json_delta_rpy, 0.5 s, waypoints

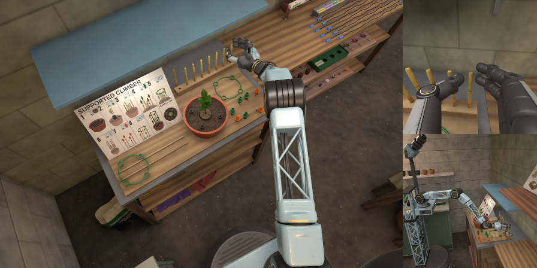R 1047 -371 1008, 97 15 -20, 15 -99 -1, 23, tips 0 -24 175, 30 21 178, 0 22 178, -30 122 160. Base. Camera 209 182 2051, 40 -16 -90, -44 -90 -3

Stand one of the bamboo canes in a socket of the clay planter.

{"arm": {"position": {"x": -0.6, "y": -0.3, "z": 0.2}, "rotation": {"roll": 0.0, "pitch": 0.0, "yaw": -0.1}, "grip": 0.08, "thumb": {"thumb_x": 0.0, "thumb_y": 5.2, "thumb_z": 0.0}, "index": {"index_x": 0.0, "index_y": -6.0, "index_z": 0.0}, "middle": {"middle_x": 0.0, "middle_y": -6.0, "middle_z": 0.0}, "ring": {"ring_x": 0.0, "ring_y": 3.0, "ring_z": -3.0}}, "base": {"forward": -0.2, "left": 0.0, "turn_left": 0.0}}
